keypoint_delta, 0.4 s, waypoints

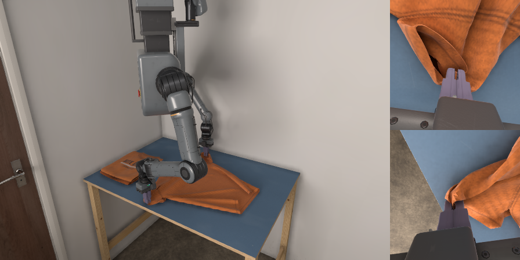R -267 864 1173, 0 100 0, 68 0 73, 4. L 70 863 1711, 0 100 0, -88 0 47, 3. Base. Camera 892, 0 37 93, 100 1 0

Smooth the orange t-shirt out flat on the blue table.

R486503511502500503496500496 L486503506506499499498499503 B500500500
